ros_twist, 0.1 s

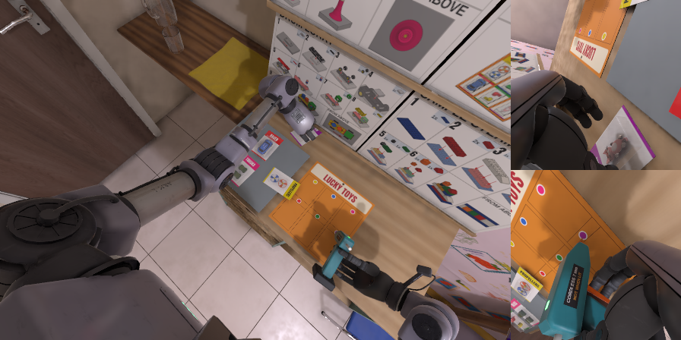R 360 -137 102, -11 99 -2, 12 -1 -99, 45, tips 15 18 124, 23 77 125, 5 77 125, -13 71 122, -33 72 109. L 645 188 40, 46 -12 -88, 25 97 0, 54, tips 15 -13 124, 24 -81 125, 5 -81 125, -11 -40 66, -27 -38 60. Base. Camera 202 37 744, 27 24 -93, 66 -75 0

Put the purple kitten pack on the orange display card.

right_twist: {linear: {x: 0.001, y: 0.000, z: -0.007}, angular: {x: 0.00, y: 0.00, z: 0.00}}
right_gripper: {position: 0.041}
right_thumb: {thumb_x: 0.000, thumb_y: 0.000, thumb_z: 0.000}
right_index: {index_x: 0.000, index_y: 0.000, index_z: 0.000}
right_middle: {middle_x: 0.000, middle_y: 0.000, middle_z: 0.000}
right_ring: {ring_x: 0.000, ring_y: 0.000, ring_z: 0.000}
right_little: {little_x: 0.000, little_y: 0.000, little_z: 0.000}
left_twist: {linear: {x: 0.000, y: 0.003, z: -0.053}, angular: {x: 0.00, y: 0.00, z: 0.00}}
left_gripper: {position: 0.054}
left_thumb: {thumb_x: 0.000, thumb_y: 0.000, thumb_z: 0.000}
left_index: {index_x: 0.000, index_y: 0.000, index_z: 0.000}
left_middle: {middle_x: 0.000, middle_y: 0.000, middle_z: 0.000}
left_ring: {ring_x: 0.000, ring_y: 0.000, ring_z: 0.000}
left_little: {little_x: 0.000, little_y: 0.000, little_z: 0.000}
cmd_vel: {linear: {x: 0.000, y: 0.000}, angular: {z: 0.00}}
